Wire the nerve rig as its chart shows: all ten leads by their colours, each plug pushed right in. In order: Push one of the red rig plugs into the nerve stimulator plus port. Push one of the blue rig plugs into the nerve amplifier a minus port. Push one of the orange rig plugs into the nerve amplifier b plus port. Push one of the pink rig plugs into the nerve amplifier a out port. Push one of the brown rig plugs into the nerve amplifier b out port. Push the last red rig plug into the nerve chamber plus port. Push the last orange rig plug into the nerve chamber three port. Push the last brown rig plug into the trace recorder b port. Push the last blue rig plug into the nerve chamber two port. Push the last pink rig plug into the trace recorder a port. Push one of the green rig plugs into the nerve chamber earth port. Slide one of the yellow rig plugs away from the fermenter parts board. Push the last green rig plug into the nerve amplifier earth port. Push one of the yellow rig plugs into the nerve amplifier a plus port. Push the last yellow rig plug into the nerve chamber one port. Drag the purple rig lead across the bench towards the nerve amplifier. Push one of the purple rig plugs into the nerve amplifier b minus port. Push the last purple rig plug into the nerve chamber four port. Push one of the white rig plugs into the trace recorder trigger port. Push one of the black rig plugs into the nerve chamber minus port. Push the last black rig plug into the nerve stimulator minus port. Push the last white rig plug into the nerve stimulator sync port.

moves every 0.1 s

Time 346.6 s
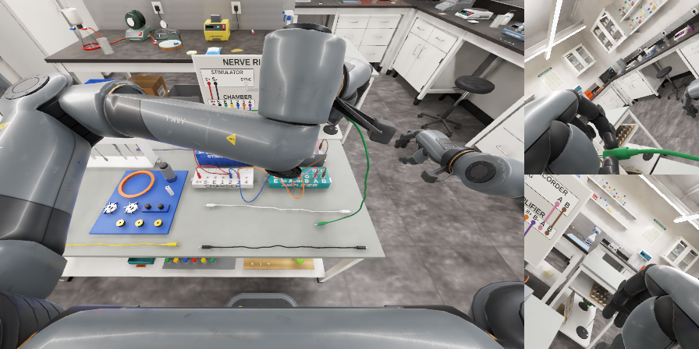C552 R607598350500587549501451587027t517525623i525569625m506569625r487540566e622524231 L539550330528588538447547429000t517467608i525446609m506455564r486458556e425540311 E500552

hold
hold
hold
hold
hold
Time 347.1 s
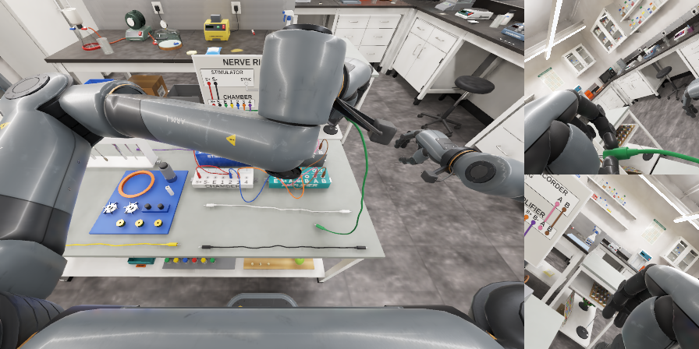C552 R607598350500587549501451587027t517525623i525569625m506569625r487540566e622524231 L539550329528588538447547429000t517467608i525446609m506455564r486458556e425540311 E500552

hold
hold
hold
hold
hold
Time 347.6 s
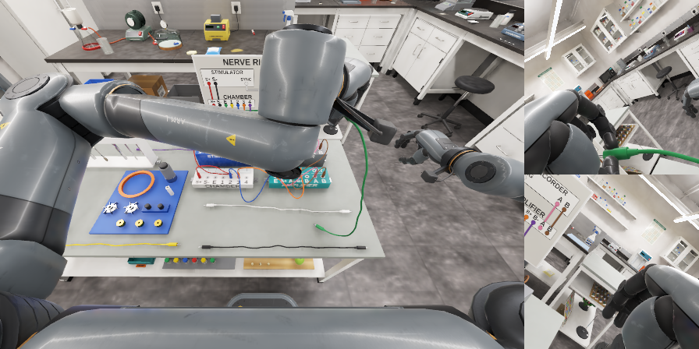C552 R607598350500587549501451587027t517525623i525569625m506569625r487540566e622524231 L539550329528588538447547429000t517467608i525446609m506455564r486458556e425540311 E500552

hold
hold
hold
R499500500
R496498503501499500500
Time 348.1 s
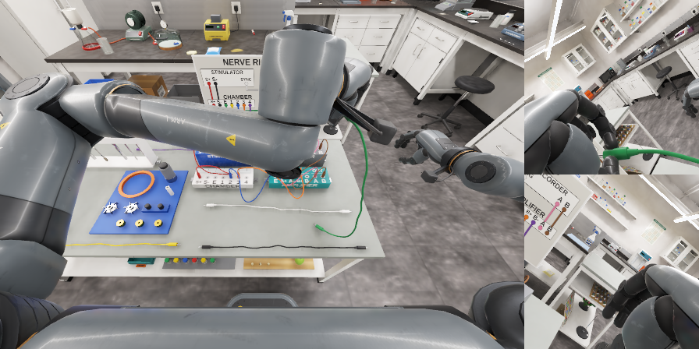C552 R607598350500587549501451587027t517525623i525569625m506569625r487540566e622524231 L539550329528588538447547429000t517467608i525446609m506455564r486458556e425540311 E500552

R490497507501498501500
R484495511502498502500
R477494514502497502500
R472492517503497503500
R466491518503496504500
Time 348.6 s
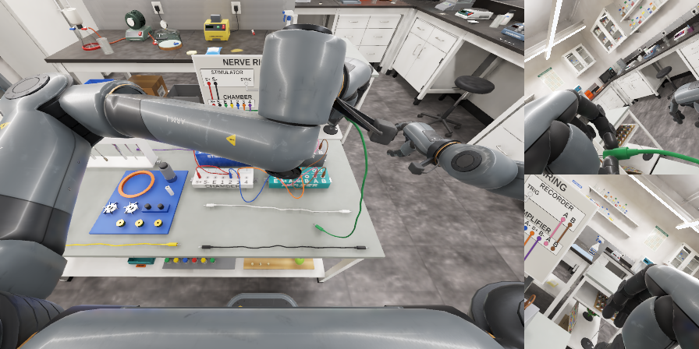C552 R597595357495585552499448585027t517525623i525569625m506569625r487540566e623526236 L539550329528588538447547429000t517467608i525446609m506455564r486458556e425540311 E500552

R462491519503496505500
R460491520504497506500
R458490520503498508500e504516524
R458491518502499510500e504522521
R460494515500500511500e505528518
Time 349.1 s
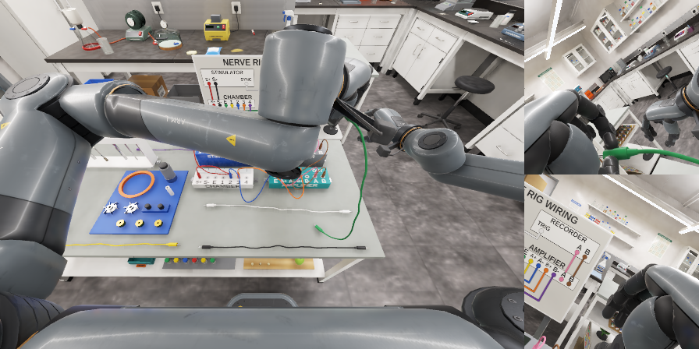C552 R576590367481581555502444583027t517525623i525569625m506569625r487540566e625534248 L539550329528588538447547429000t517467608i525446609m506455564r486458556e425540311 E500552

R464494513499502512500e503531518
R469496509497503513500e502533514
R475499506495504513500e502538509
R482502502493503512500e500540504
R488505499492502510500e498542501
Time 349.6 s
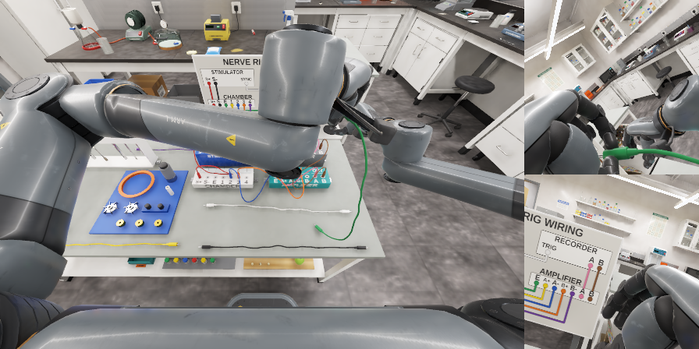C552 R561589371466579551517452586027t517525623i525569625m506569625r487540566e626552254 L539550329528588538447547429000t517467608i525446609m506455564r486458556e425540311 E500552

R495506496491501507500e497545494
R502508492491499506500e495546488
R509509488492498505500e493544482
R514510484493497505500e492540477
R518510481493496505500e490538474
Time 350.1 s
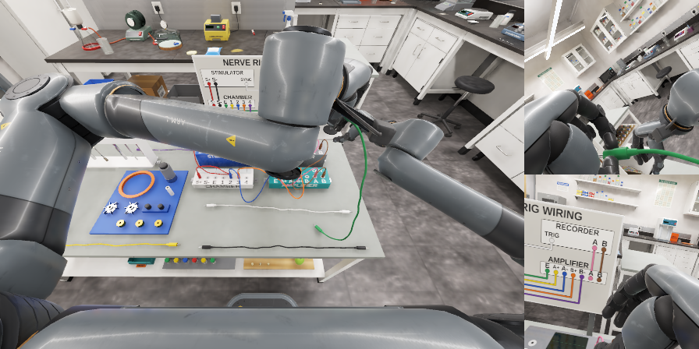C552 R561594365454581535520471593027t517525623i525569625m506569625r487540566e623576247 L539550329528588538447547429000t517467608i525446609m506455564r486458556e425540311 E500552

R522510478494496505500e488535471
R524509475496495505500e487531468
R526508473498495504500e486526467
R526507471499496504500e485521467
R526505471500496503500e485517468
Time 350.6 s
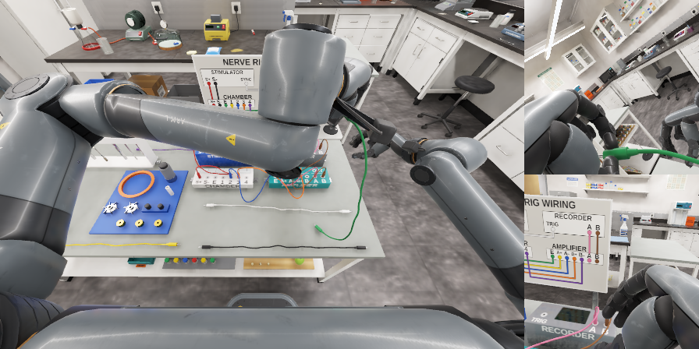C552 R574599351443578526515479597027t517525623i525569625m506569625r487540566e616591229 L539550329528588538447547429000t517467608i525446609m506455564r486458556e425540311 E500552

R525504472501496502500e485514470
R522503473502497502500e486510472
R520501475503497501500e488506475
R517500478503498500500e489504479 Lt501490496
R514500482502498500500e491503483
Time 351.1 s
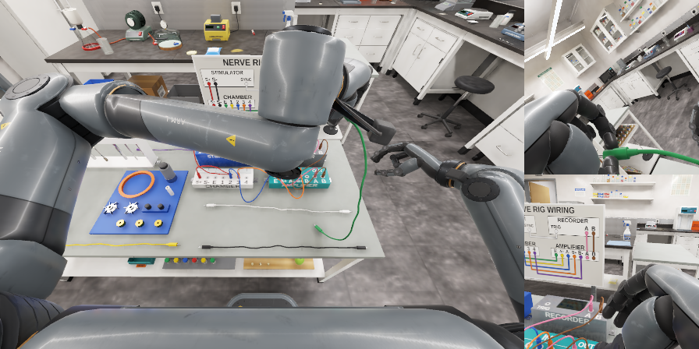C552 R585600338440575527511475596027t517525623i525569625m506569625r487540566e608597214 L539550329528588538447547429000t516467608i525446609m506455564r486458556e425540311 E500552

R510500486502499500500
R507500491501499500500
R503500495
hold
R500500500
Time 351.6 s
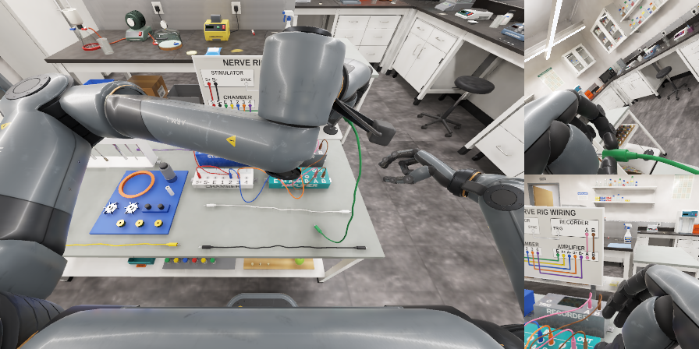C552 R589600332439575527509473596027t517525623i525569625m506569625r487540566e606597210 L539550329528588538447547429000t515466607i525446609m506455564r486458556e425541311 E500552

hold
hold
hold
L491505501499498500500
R500500500501500500500 L480512502497496501500
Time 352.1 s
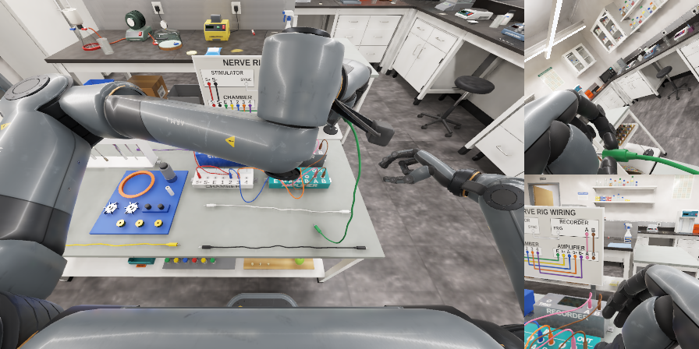C552 R589601332439575527509473596027t517525623i525569625m506569625r487540566e606597210 L537551330528588538448547429000t515466607i525446609m506455564r486458556e423541311 E500552

L467519504496494502500
R499499500 L459523505495493503500e466508487
L457524510494492503500t504490496
L459524516494492503500
L460524521495493503500
